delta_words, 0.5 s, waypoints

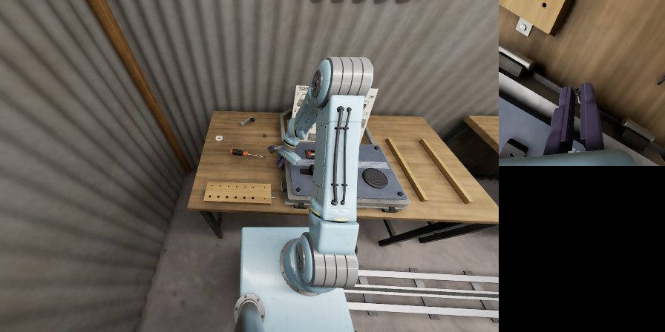R 139 648 471, -33 90 -27, -64 0 77, 8. Base. Head 0 55. Camera 741, 0 82 57, 100 0 0

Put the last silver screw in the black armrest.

R right 15 up 19 near 25 tipnear 15 ccw 52 tipleft 6 close 8
